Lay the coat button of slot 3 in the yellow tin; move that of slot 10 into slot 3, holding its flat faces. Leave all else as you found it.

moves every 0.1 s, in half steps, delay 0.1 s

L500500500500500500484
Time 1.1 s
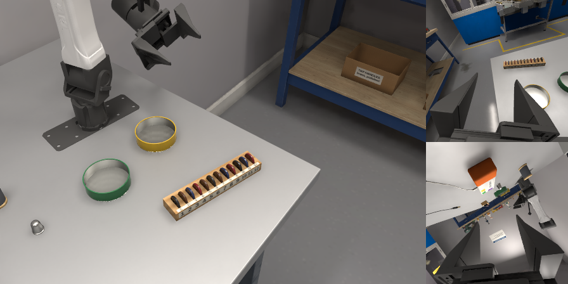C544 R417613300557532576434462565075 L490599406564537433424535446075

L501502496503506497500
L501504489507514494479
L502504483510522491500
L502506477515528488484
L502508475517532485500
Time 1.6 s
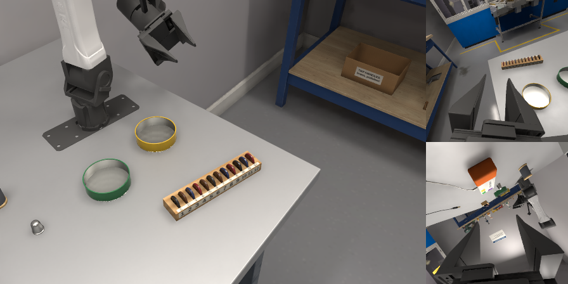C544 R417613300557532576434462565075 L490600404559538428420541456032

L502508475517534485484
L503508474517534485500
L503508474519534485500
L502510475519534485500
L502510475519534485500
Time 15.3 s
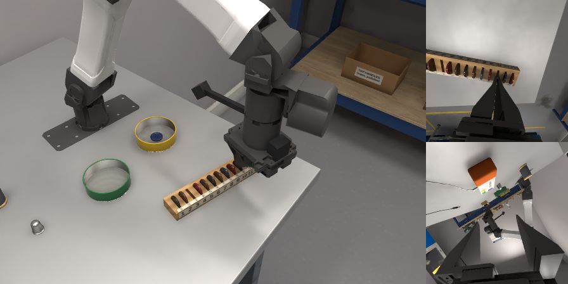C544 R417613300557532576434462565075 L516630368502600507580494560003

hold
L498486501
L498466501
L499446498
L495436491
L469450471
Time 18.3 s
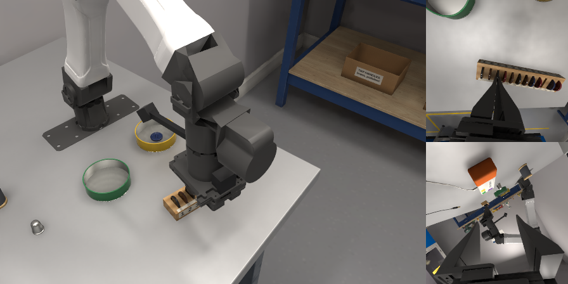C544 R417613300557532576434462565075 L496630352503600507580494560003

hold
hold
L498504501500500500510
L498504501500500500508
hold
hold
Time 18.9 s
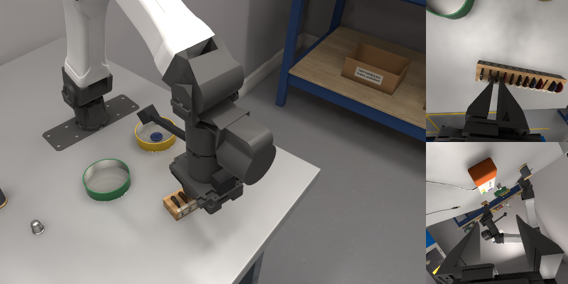C544 R417613300557532576434462565075 L496631352503600507580494560011

L499490498
L499472498
L500448500
L497430503
L484424510498500499540
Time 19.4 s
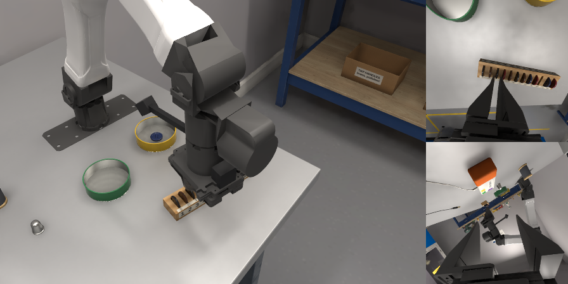C544 R417614300557532576434462565075 L495623352502600507580494560011

L473426524498500501540
L468438529500500500540
L473454522500500500530
L483472513
hold
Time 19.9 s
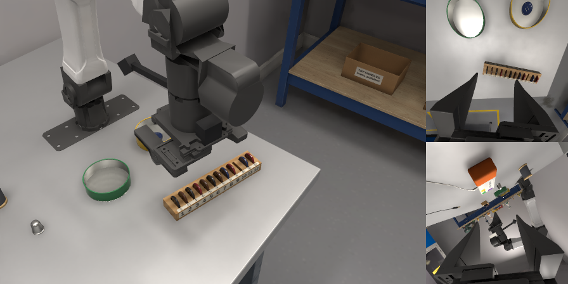C544 R417613300557532576434462565075 L490610358502600507580494560075

L498492501
hold
hold
hold
hold
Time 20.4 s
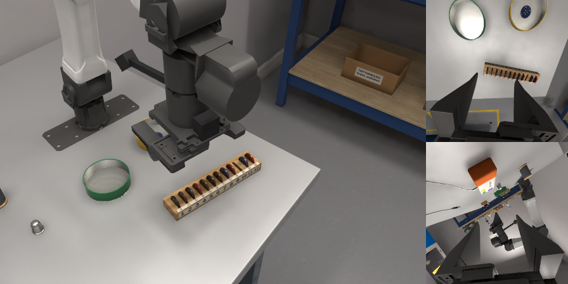C544 R417614300557532576434462565075 L490610358502600507580494560075

hold
hold
hold
hold
hold
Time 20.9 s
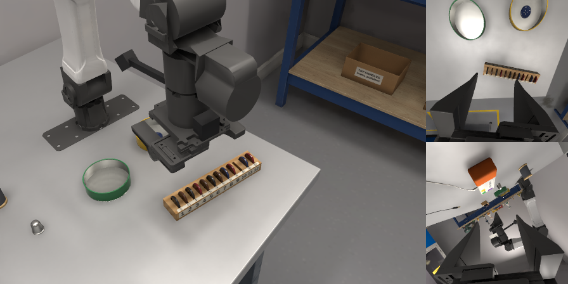C544 R417614300557532576434462565075 L490610358502600507580494560075

done
